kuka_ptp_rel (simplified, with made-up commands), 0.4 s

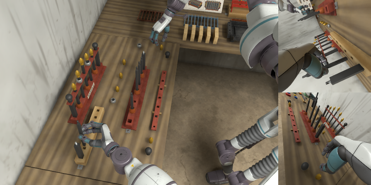R joints 34 119 -62 105 12 24 72, 409 -702 115, 0 0 -100, 93 38 0, 34, tips 21 31 153, 33 85 155, 9 85 155. L joints 91 34 -84 89 -21 3 7, 887 -64 164, 92 -33 -19, 34 94 0, 7, tips 22 -44 153, 33 -71 155, 9 -71 154. Torso joints 453. Camera 724 554 1172, -9 -63 -77, -99 15 0

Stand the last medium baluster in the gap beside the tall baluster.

R: GRIP(33.9)
L: PTP_REL {A1 4.86, A2 -1.52, A3 -6.68, A4 10.23, A5 2.68, A6 -12.22, A7 1.01}
L: GRIP(0.0)
